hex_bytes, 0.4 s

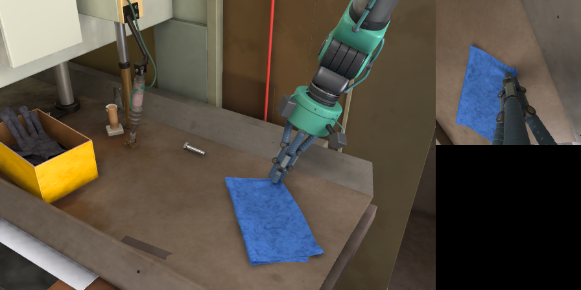R 128 587 796, -37 93 -4, 28 15 95, 3. Camera 610, 0 54 84, 100 0 0

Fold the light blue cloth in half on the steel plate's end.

80C7FB7D5800800800CEC
